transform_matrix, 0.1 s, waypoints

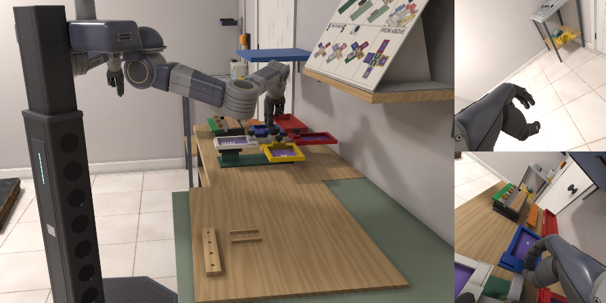R 549 -314 109, -1 0 -100, 77 64 -1, 18, tips 15 30 124, 24 64 125, 6 64 125, -10 41 57, -22 41 52. L 466 493 155, -1 0 -100, -58 -82 1, 34, tips 15 -22 124, 24 -71 125, 6 -71 125, -10 -41 66, -21 -39 60. Base. Camera -732 -1259 517, 71 64 -31, 67 -75 -2
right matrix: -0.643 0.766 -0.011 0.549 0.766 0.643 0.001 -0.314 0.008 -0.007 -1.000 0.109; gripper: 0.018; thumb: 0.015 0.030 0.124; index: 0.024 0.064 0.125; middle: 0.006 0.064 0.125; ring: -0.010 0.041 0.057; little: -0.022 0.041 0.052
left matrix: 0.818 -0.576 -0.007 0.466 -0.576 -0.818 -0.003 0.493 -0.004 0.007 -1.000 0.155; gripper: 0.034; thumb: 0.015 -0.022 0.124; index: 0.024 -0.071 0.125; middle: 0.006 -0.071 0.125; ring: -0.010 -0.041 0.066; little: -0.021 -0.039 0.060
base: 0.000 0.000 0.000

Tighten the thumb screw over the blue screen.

right matrix: -0.006 1.000 -0.008 0.547 1.000 0.006 0.002 -0.314 0.002 -0.008 -1.000 0.109; gripper: 0.004; thumb: 0.018 0.045 0.120; index: 0.023 0.057 0.123; middle: 0.006 0.057 0.122; ring: -0.010 0.044 0.055; little: -0.021 0.042 0.051
left matrix: 0.811 -0.584 -0.008 0.467 -0.585 -0.811 -0.004 0.493 -0.004 0.007 -1.000 0.154; ring: -0.010 -0.041 0.065
